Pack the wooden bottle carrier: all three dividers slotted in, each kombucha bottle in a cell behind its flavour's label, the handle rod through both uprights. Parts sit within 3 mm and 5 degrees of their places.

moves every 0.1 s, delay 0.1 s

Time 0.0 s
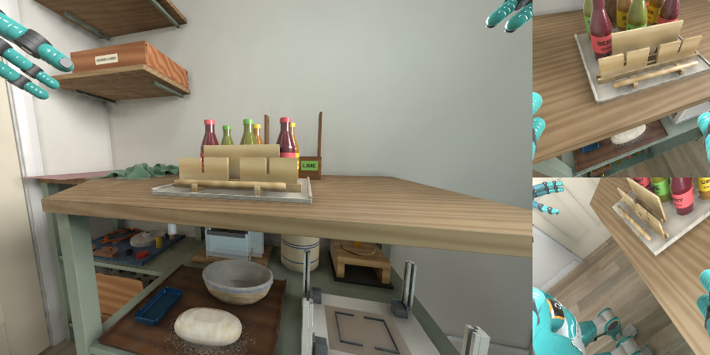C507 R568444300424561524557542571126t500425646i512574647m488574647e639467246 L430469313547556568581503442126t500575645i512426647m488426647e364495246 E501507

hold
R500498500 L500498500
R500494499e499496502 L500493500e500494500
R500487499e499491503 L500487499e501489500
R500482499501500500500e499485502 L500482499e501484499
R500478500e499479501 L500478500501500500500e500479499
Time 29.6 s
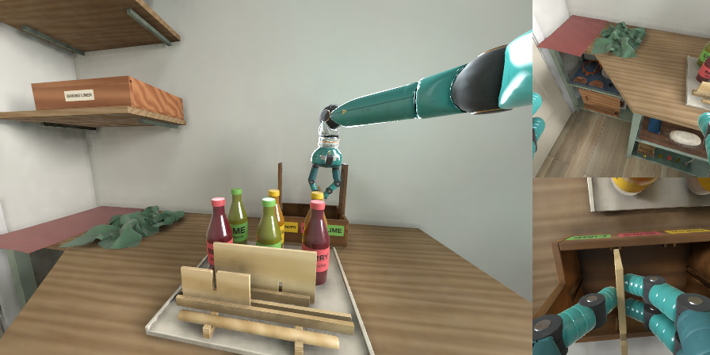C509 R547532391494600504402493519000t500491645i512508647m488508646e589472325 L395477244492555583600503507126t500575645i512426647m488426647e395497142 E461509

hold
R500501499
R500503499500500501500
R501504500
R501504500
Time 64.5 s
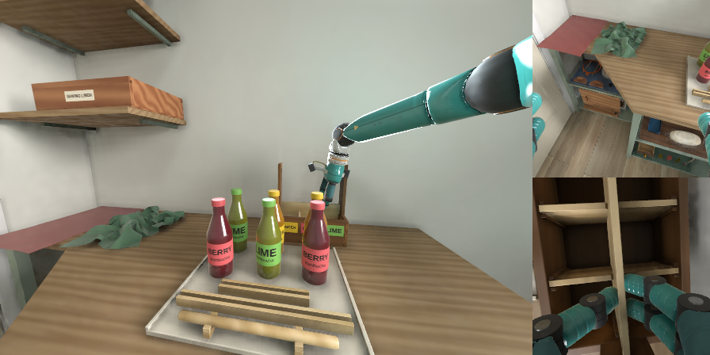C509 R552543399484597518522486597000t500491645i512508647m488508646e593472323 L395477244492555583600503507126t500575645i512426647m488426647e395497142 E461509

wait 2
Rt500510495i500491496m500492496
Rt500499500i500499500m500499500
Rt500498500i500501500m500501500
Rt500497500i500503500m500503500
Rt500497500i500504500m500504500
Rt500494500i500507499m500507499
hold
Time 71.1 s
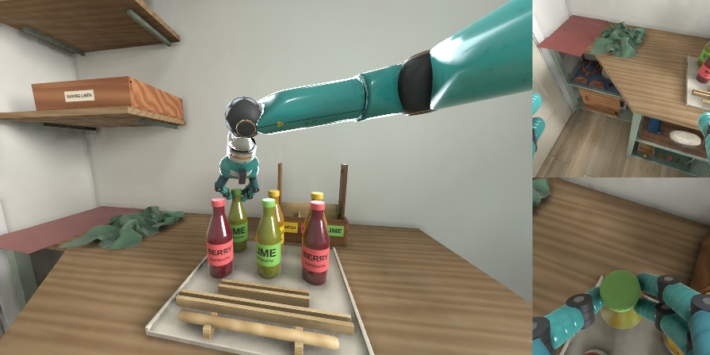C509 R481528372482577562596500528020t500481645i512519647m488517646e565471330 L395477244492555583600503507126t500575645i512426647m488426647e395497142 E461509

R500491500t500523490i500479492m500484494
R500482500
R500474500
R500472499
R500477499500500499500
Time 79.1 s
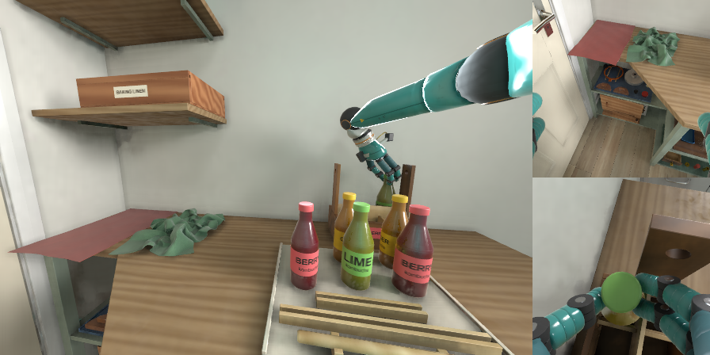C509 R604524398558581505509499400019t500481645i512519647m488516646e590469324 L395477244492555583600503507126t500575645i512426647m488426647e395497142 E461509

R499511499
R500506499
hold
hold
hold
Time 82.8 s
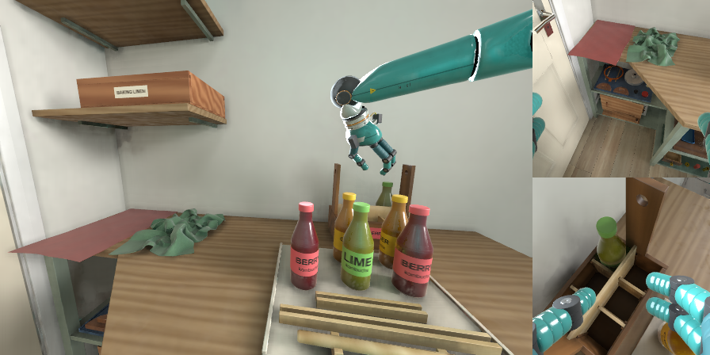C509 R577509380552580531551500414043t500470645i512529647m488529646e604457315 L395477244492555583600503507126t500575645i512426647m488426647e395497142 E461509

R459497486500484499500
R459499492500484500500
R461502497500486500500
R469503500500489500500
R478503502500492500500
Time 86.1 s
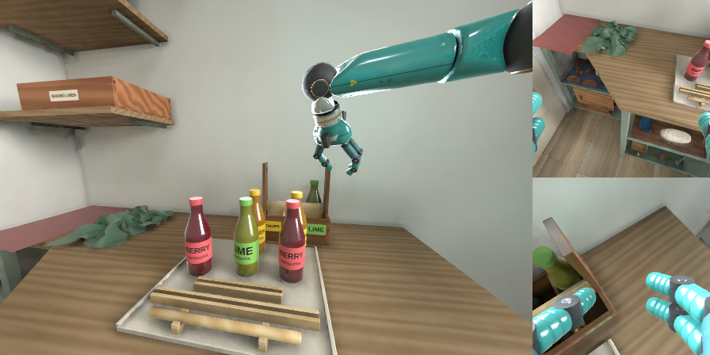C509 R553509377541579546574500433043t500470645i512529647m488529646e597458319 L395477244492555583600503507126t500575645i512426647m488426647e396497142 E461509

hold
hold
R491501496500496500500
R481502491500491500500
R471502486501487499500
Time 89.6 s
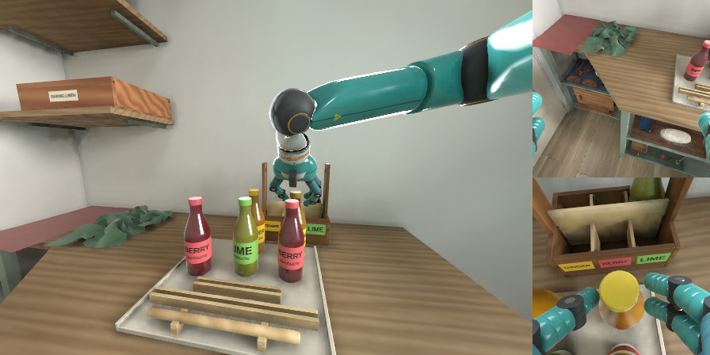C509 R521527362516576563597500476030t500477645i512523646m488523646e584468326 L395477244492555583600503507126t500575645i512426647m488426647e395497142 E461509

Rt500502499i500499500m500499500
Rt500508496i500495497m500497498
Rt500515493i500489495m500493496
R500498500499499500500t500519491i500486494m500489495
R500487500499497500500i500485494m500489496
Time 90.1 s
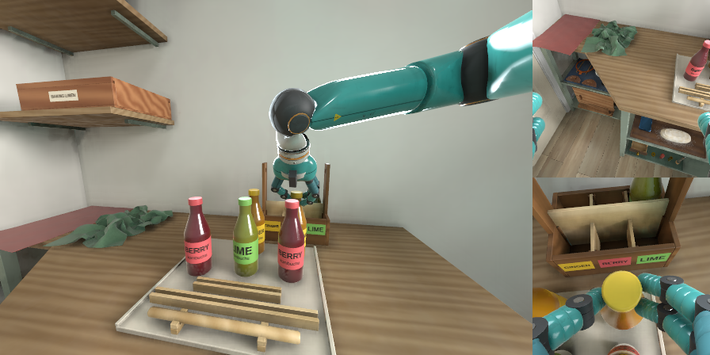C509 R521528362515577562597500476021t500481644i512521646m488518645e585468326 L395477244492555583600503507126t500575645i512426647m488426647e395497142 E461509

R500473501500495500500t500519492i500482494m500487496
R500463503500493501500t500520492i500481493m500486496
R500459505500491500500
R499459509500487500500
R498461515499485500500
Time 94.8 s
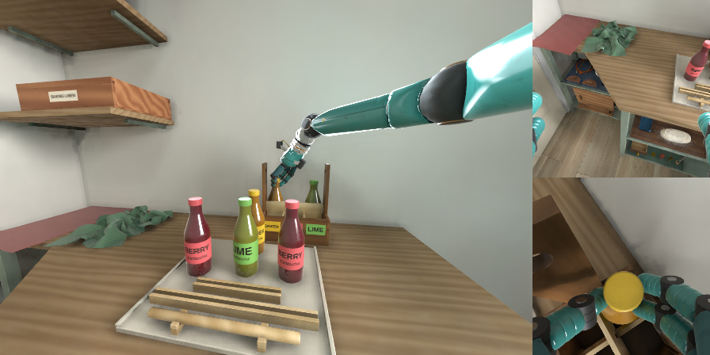C509 R512527413457581540564496577019t500482645i512521646m488516645e579475328 L395477244492555583600503507126t500575645i512426647m488426647e395497142 E461509

hold
R500498500500500498500
R500497500499500497500
hold
hold
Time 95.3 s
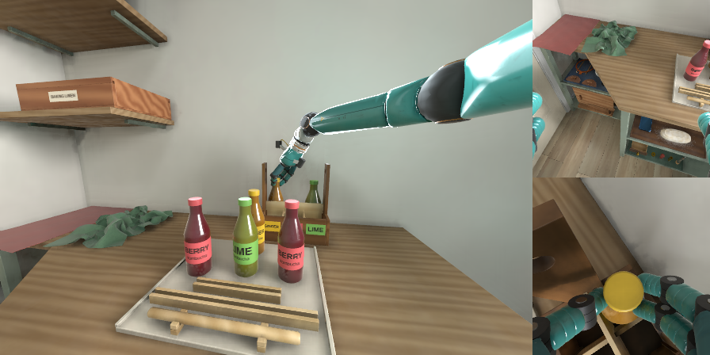C509 R512526413459582540564495577019t500482645i512521646m488516645e577475328 L395477244492555583600503507126t500575645i512426647m488426647e395497142 E461509

hold
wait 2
R500500499
R501502499501500501500
R501503499
R501502500
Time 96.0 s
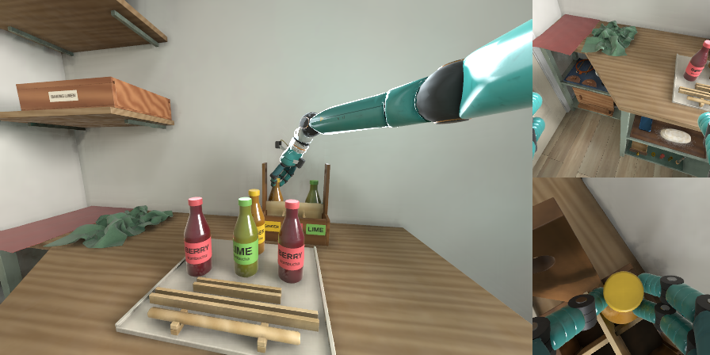C509 R512527413458582540564495577019t500482645i512521646m488516645e578475328 L395477244492555583600503507126t500575645i512426647m488426647e395497142 E461509

hold
R500500499
hold
R500500500
hold
R499501500t500514494i500484494m500491496
Rt500505499i500494499m500497499
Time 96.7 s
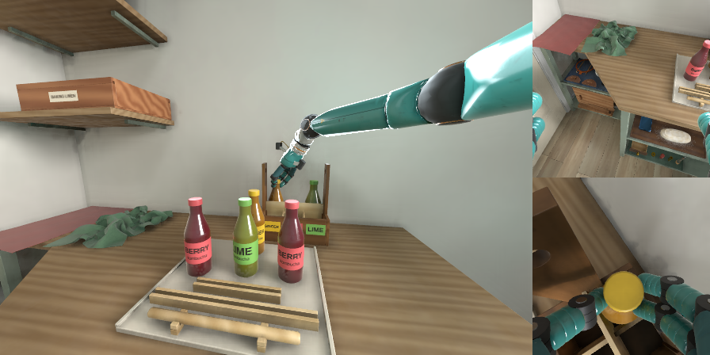C509 R512528414458581540564495577019t500482645i512521646m488516645e578475328 L395477244492555583600503507126t500575645i512426647m488426647e395497142 E461509

Rt500499500i500501500m500501500
Rt500498500i500502500m500502500
Rt500497500i500503500m500503500
Rt500496500i500504500m500504500
Rt500490500i500508500m500511501
Ri500506500m500511501
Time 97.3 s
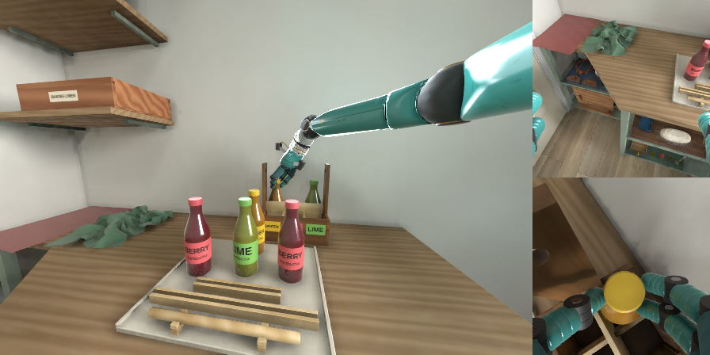C509 R512528413458582540564495577035t500474645i512528647m488524646e578476328 L395477244492555583600503507126t500575645i512426647m488426647e395497142 E461509

Ri500503500m500507501
hold
hold
Rt500500501
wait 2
R500487500
R500475498500499500500
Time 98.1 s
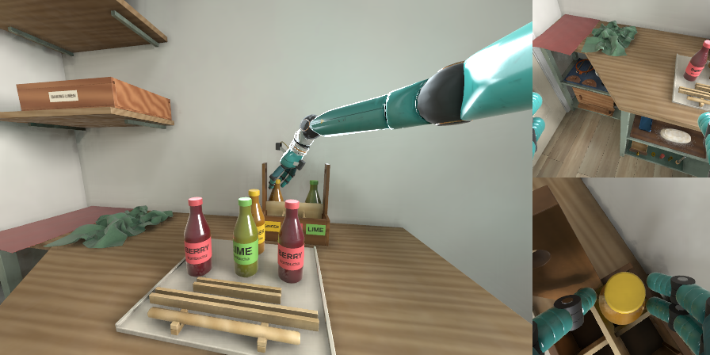C509 R512526413458581540564495577042t500470646i512529647m488529647e578475328 L395477244492556583600503507126t500575645i512426647m488426647e395497142 E461509

R502472486500496500500
R502477472499492500500
R504485460499488501500
R504493451499485501500
R505496448498484501500
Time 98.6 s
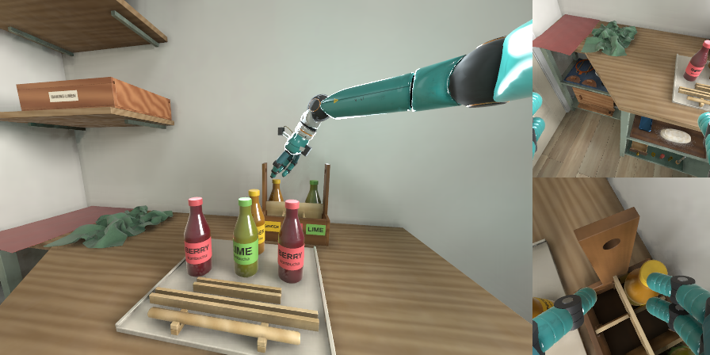C509 R513516394451581531548496588042t500470646i512529647m488529647e592468323 L395477244492555583600503507126t500575645i512426647m488426647e395497142 E461509

R504496447498483500500
R504496447498483500500e527484483
R504496447498484501500
R504496447498484501500
R504497447498483500500
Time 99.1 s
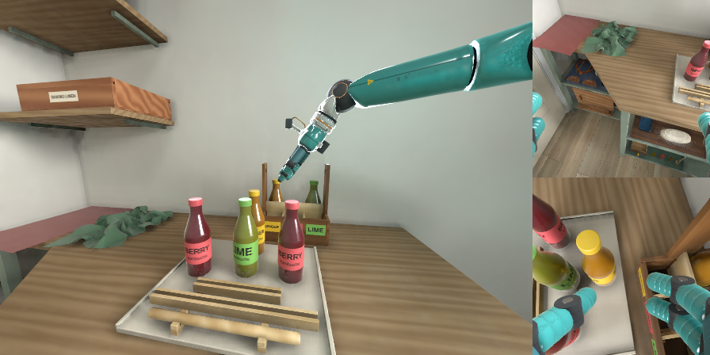C509 R515514368444582515523498597042t500470646i512529647m488529647e606460314 L395477244492555583600503507126t500575645i512426647m488426647e396497142 E461509

R503496449498483500500
R503497452498485500500
R503498462498488500500
R502498475499492500500
R501499487499496500500
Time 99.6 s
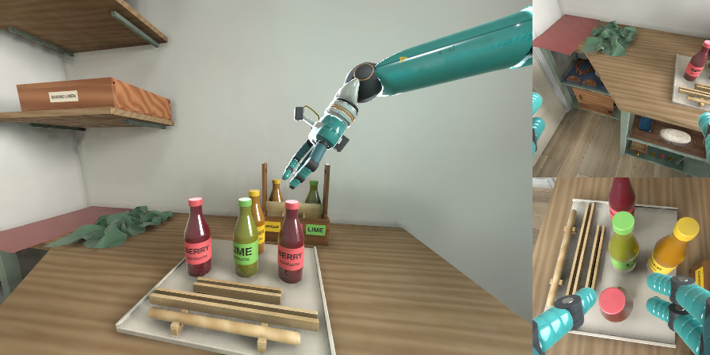C509 R516512345443582500499499600042t500470646i512529647m488529647e613454307 L395477244492555583600503507126t500575645i512426647m488426647e396497142 E461509

hold
hold
hold
hold
R500511501500499500500t500496500i500503500m500504500
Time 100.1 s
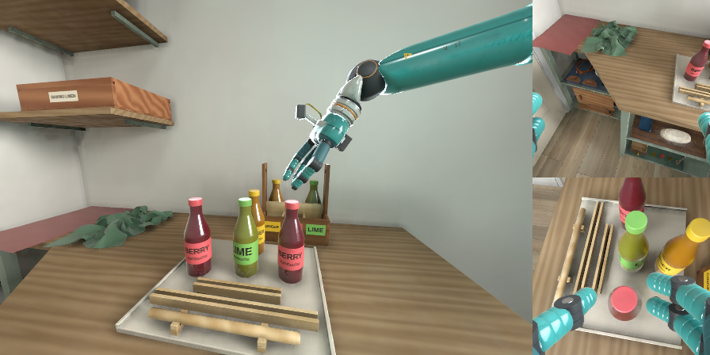C509 R516512344443582499498500600042t500470646i512529647m488529647e613454307 L395477244492555583600503507126t500575645i512426647m488426647e396497142 E461509

R500522502i500504500
R500527502
R500526502i500502500
R500523501
R500518500
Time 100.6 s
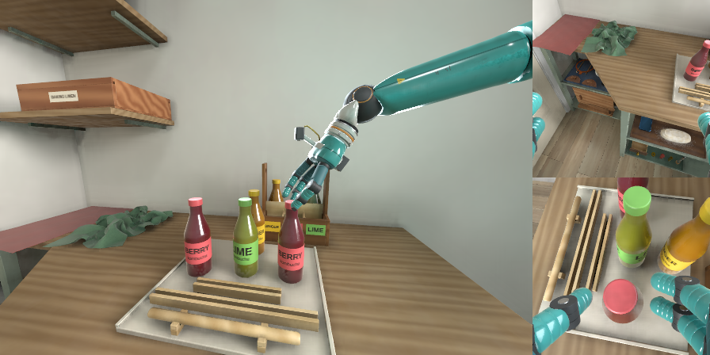C509 R516525345443582498497500600049t500467646i512533647m488533647e612459309 L395477244492555583600503507126t500575645i512426647m488426647e396497142 E461509

R500510500
hold
R500500500
hold
Rt500505500i500496500m500496500
Rt500513500i500488500m500488500
Ri500488500
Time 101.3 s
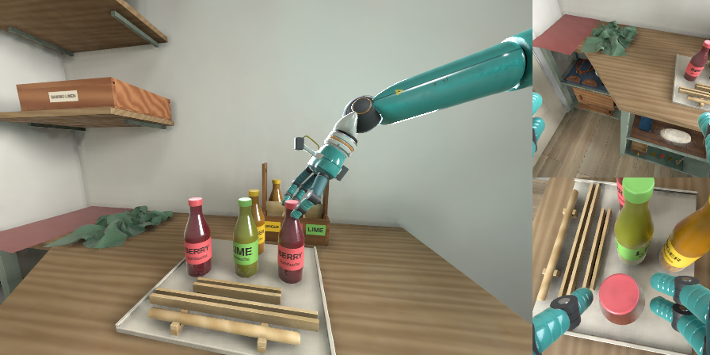C509 R516528345443582498497500600042t500471646i512529647m488529647e612460310 L395477244492555583600503507126t500575645i512426647m488426647e396497142 E461509

Rt500513500i500488500m500488500
Rt500506500i500488500m500488500
Rt500503498i500499499m500499499
Rt500510495i500494497m500496497
Rt500520490i500489494m500491495
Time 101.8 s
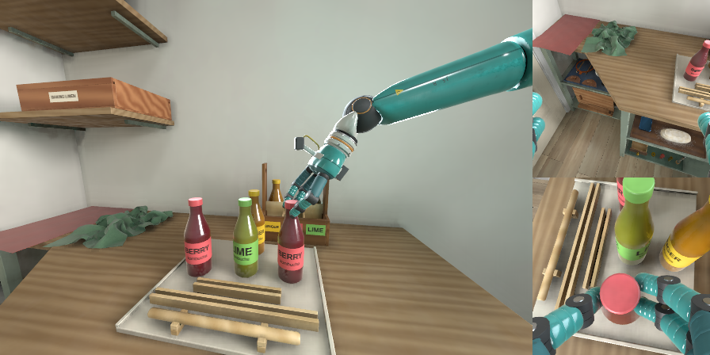C509 R516528345443582499497500600023t500480645i512520647m488519646e612460310 L395477244492555583600503507126t500575645i512426647m488426647e396497142 E461509

R500498501t500522490i500484494m500486495
R500487503500502500500i500484494m500486495
R499474508500504500500i500483494m500485495
R497467522501507500500t500520491i500482493
R497468536501510499500
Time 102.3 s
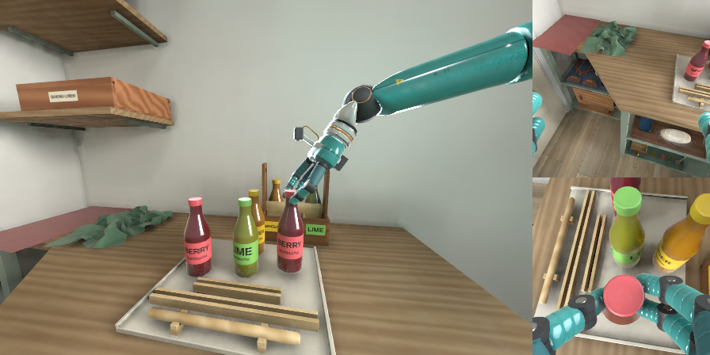C509 R516519349443582502503500600019t500483644i512520646m488518646e611458310 L395477244492555583600503507126t500575645i512426647m488426647e395497142 E461509

R496468544500511499500
R497470545500511499500e483501513
R499472545501511498500
R502474546501513498500
R506478547500514499500
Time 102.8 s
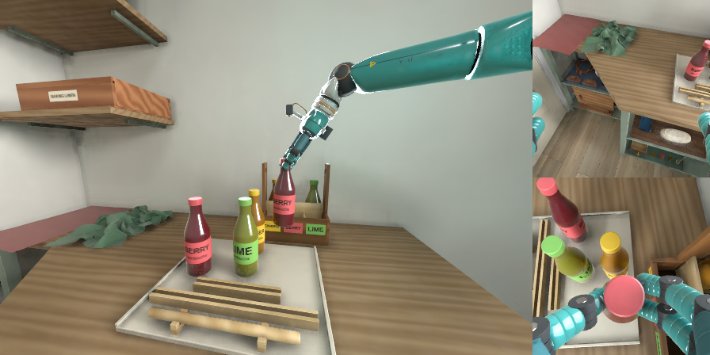C509 R516504374447584514525499597019t500483644i512520646m488518646e602459317 L395477244492555583600503507126t500575645i512426647m488426647e395497142 E461509

R509482549500515499500
R513487549501516498500
R516491548501517498500
R519495546501518498500
R520498543501517498500
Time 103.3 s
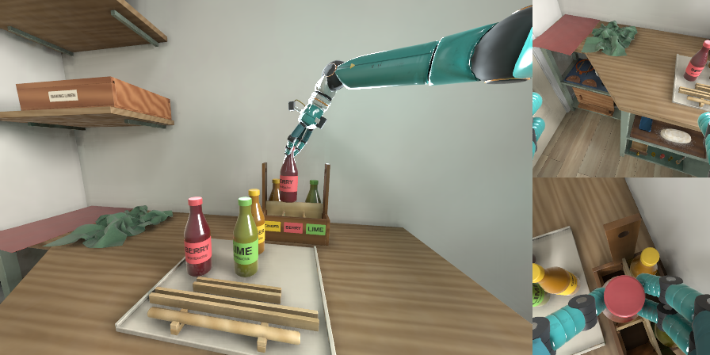C509 R523498401456585528552499585019t500483644i512520646m488518646e590461323 L395477244492555583600503507126t500575645i512426647m488426647e395497142 E461509

R517500533500513498500
R512501522500509499500
R506500511501505499500
hold
R500499500
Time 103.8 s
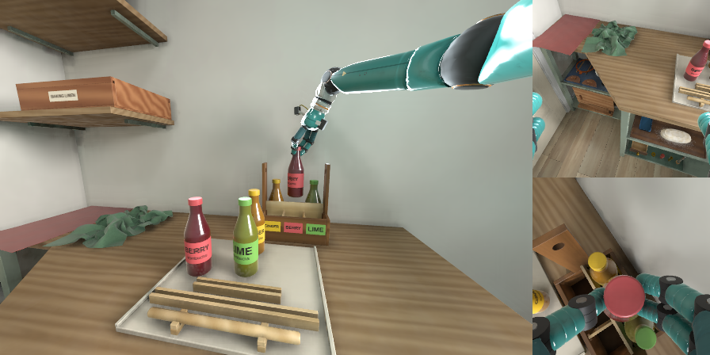C509 R529498412462586534564498577019t500483644i512520646m488518646e583462326 L395477244492555583600503507126t500575645i512426647m488426647e395497142 E461509

hold
hold
Rt500519492m500484494
hold
hold
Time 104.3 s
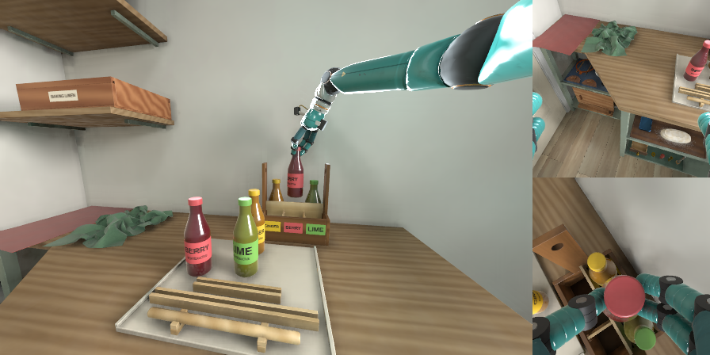C509 R529498412462586535564497577019t500483644i512520646m488518646e583462326 L395477244492555583600503507126t500575645i512426647m488426647e395497142 E461509

R498504497501500500500
R497509496502500500500
R498514497
R500516498
R500522499
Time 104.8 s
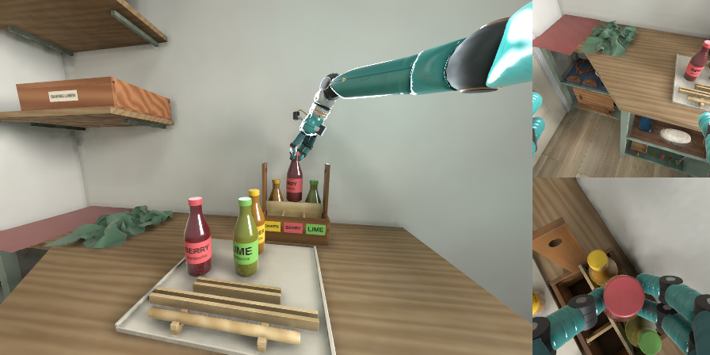C509 R528505411462585536564496577019t500483644i512520646m488518646e586464325 L395477244492555583600503507126t500575645i512426647m488426647e395497142 E461509

R500526500
R500530500
R500532499
R500529499
R500523499
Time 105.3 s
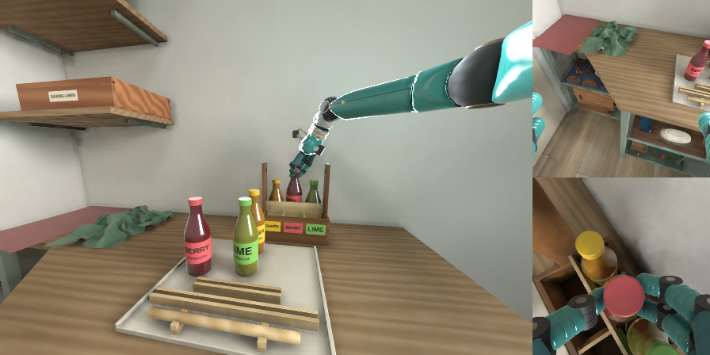C509 R528521411462585536564496576019t500483644i512520646m488518646e587470325 L395477244492555583600503507126t500575645i512426647m488426647e395497142 E461509

R500517499
R500512499
hold
R501500500
hold
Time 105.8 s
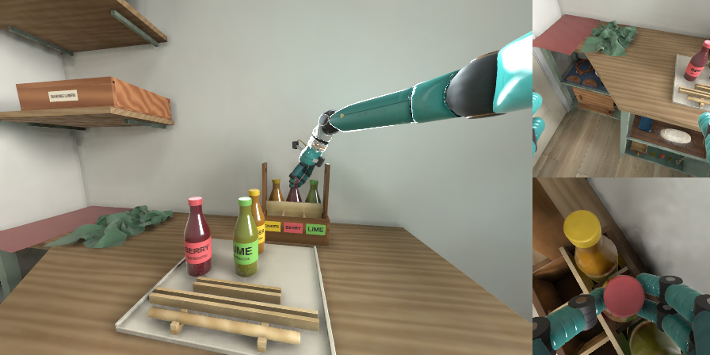C509 R528527411462585536564496576019t500483644i512520646m488518646e588473325 L395477244492555583600503507126t500575645i512426647m488426647e395497142 E461509

hold
hold
hold
R500499499500500501500
R500500499
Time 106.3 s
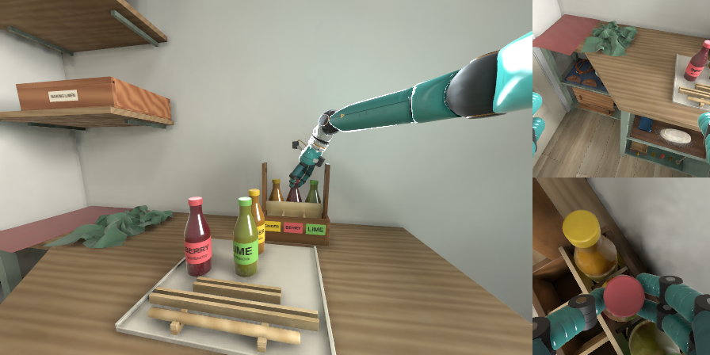C509 R528527411462585536564496576019t500483644i512520646m488518646e588473325 L395477244492555583600503507126t500575645i512426647m488426647e395497142 E461509

R501501500
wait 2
R500499499
hold
R500500500t500514495i500486495m500488496
Rt500505499i500495499m500496499
Rt500499500i500501500m500501500
Rt500498500i500502500m500502500
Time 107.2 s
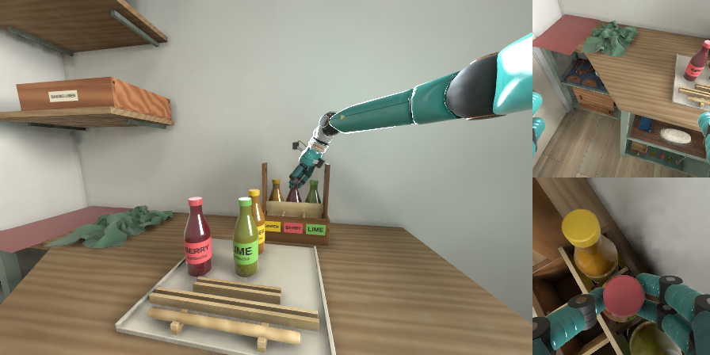C509 R528528411462585536564497576022t500481645i512521646m488519646e588474325 L395477244492555583600503507126t500575645i512426647m488426647e395497142 E461509

Rt500497500i500503500m500503500
Rt500497500i500504500m500504500
Rt500491500i500508500m500508500
Ri500506500
Rm500506500
hold
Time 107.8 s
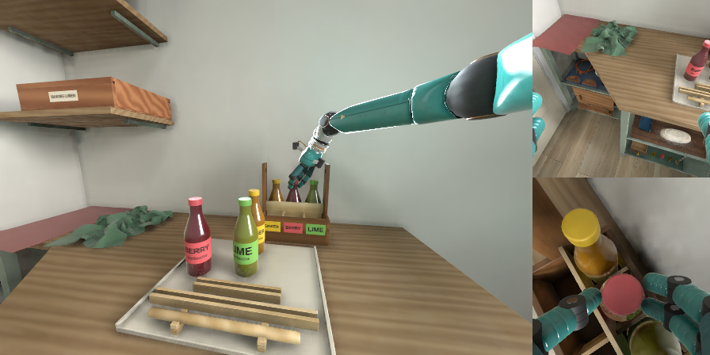C509 R528528411462585536564497576039t500472645i512528646m488527646e588474325 L395477244492555583600503507126t500575645i512426647m488426647e395497142 E461509

hold
Rt500499500
hold
R500500500
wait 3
R500488500
R499476498
R495471492500503500500
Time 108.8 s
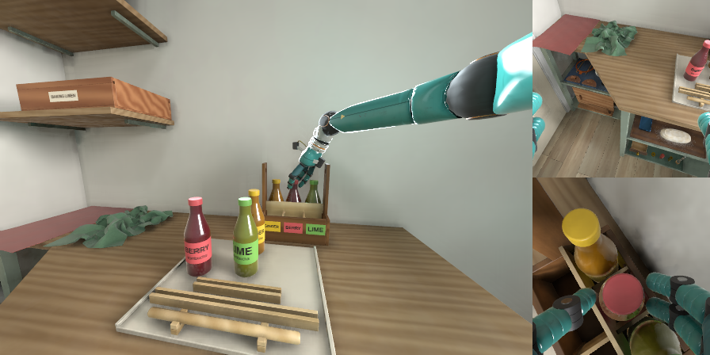C509 R528525411462585536564497576042t500470645i512529647m488529646e588471325 L395477244492555583600503507126t500575645i512426647m488426647e395497142 E461509

R489475482500507500500e510479495
R482483471499511500500e512480494
R477492462499515500500
R474497457499517500500
R474495457499517500500
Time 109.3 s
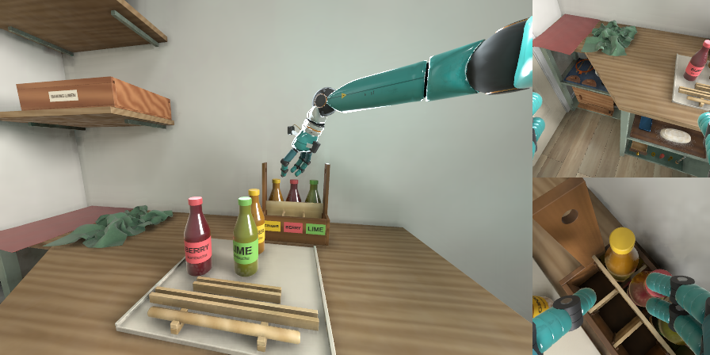C509 R520515397469585542578497563042t500470645i512529647m488529646e593463322 L395477244492556583600503507126t500575645i512426647m488426647e395497142 E461509

R474496457499517500500
R473497457499517501500
R473497458499517501500
R473496458499517501500
R473496457499517501500
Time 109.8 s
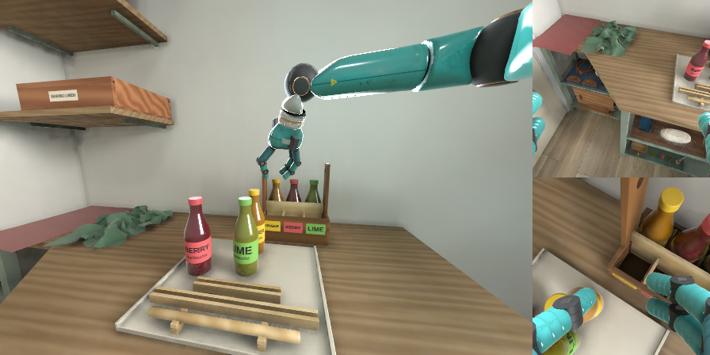C509 R505513373483586549593498536042t500470645i512529647m488529646e585462325 L395477244492555583600503507126t500575645i512426647m488426647e395497142 E461509

R473497458499517500500
R474497459499516500500e462499508
R477497462499515501500
R482497471499512501500
R488500480499508500500
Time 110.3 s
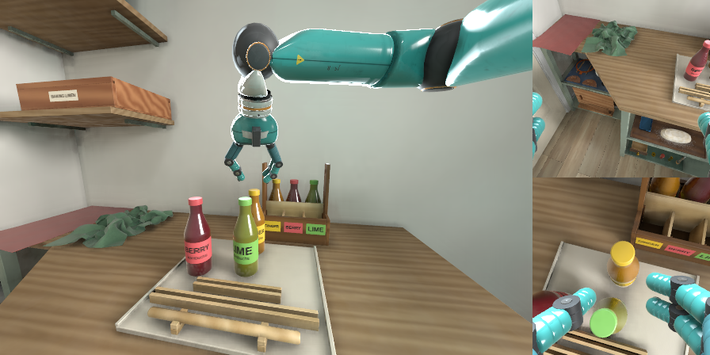C509 R492512352496586551600500507042t500470645i512529647m488529646e567462329 L395477244492555583600503507126t500575645i512426647m488426647e395497142 E461509

R494500490
hold
hold
hold
hold
hold
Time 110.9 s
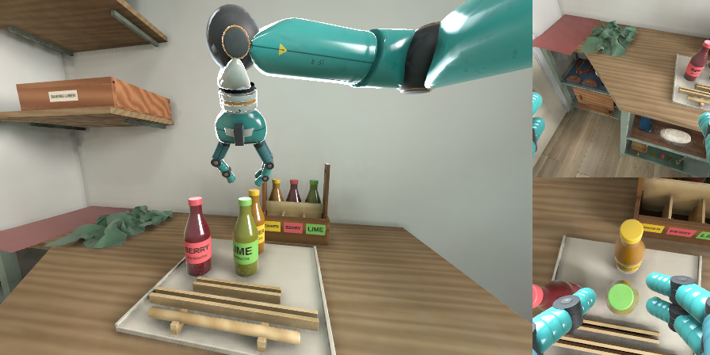C509 R490512348499586550600500502042t500470645i512529647m488529646e564462329 L395477244492555583600503507126t500575645i512426647m488426647e395497142 E461509

hold
R500501501
hold
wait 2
R499511498t500496500i500504500m500504500
R499522498
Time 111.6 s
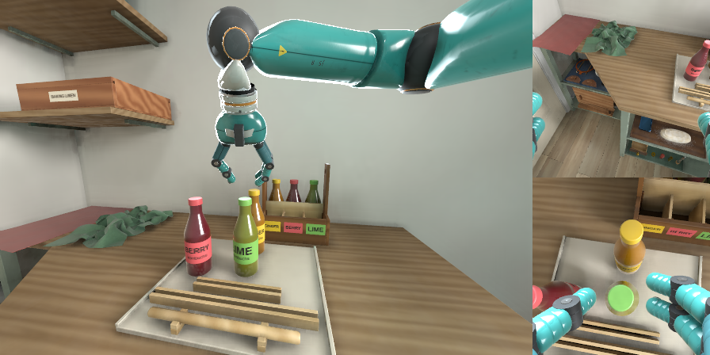C509 R490514348499586550600500502043t500469645i512529647m488529646e564463329 L395477244492555583600503507126t500575645i512426647m488426647e395497142 E461509

R499528499
R500526499
R500524499
R500518500
R500510500
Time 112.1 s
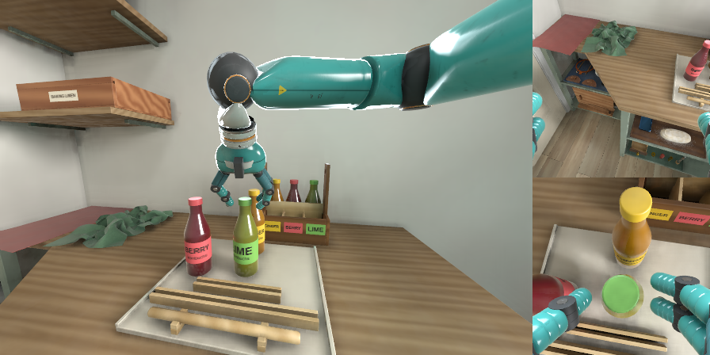C509 R489527348499586550600500502049t500466645i512533646m488532646e563470330 L395477244492555583600503507126t500575645i512426647m488426647e395497142 E461509

R500504500499501500500
hold
R500500500500500500500
Rt500504500i500496500m500497500
Rt500511500i500488500m500489500
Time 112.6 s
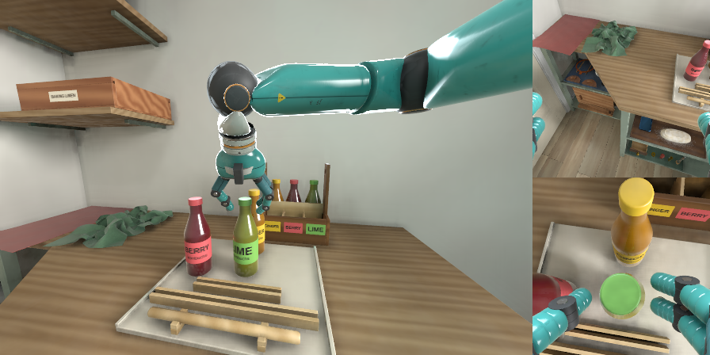C509 R489528348499587550600500502049t500467645i512532646m488532646e563470330 L395477244492555583600503507126t500575645i512426647m488426647e395497142 E461509

Rt500512500
Rt500511500i500488500m500489500
Rt500511500i500488500m500489500
Rt500502500i500499500m500499500
Rt500507497i500494498m500496499
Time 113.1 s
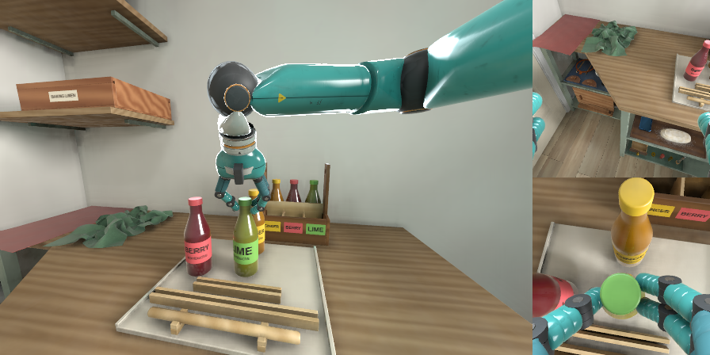C509 R489528348499587550600500502022t500480646i512520648m488518646e563470330 L395477244492555583600503507126t500575645i512426647m488426647e395497142 E461509

Rt500516492i500488494m500492496
R501498500t500522490i500482493m500486495
R502487500t500519491i500482493
R505475502500502500500t500520491i500480492m500486495
R518469507500506500500
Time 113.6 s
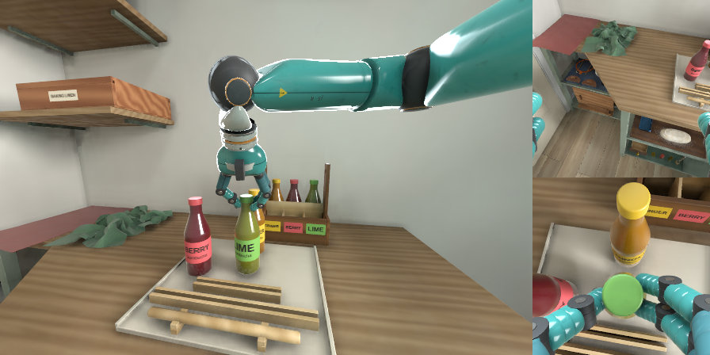C509 R491523348500587550600500501019t500482644i512519646m488516645e564468330 L395477244492555583600503507126t500575645i512426647m488426647e395497142 E461509

R531468511499511500500
R538471517498513500500
R539475521499514500500
R539480525499515499500
R537483528499515499500e521488493
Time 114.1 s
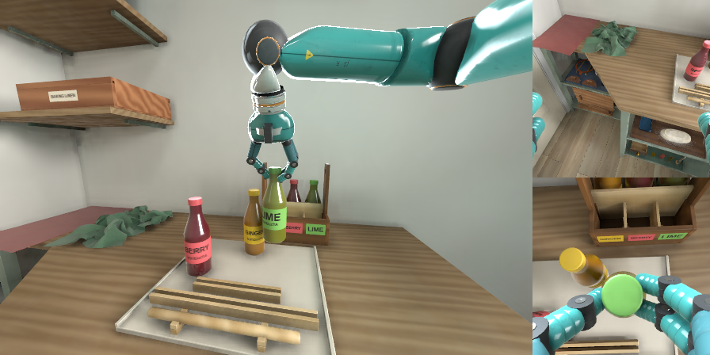C509 R510509358511588546597500477018t500482644i512519646m488516645e578461327 L395477244492555583600503507126t500575645i512426647m488426647e395497142 E461509

R536487532499516500500
R536490535499516500500
R534495537498515500500
R532497538499515500500
R530498537500515500500
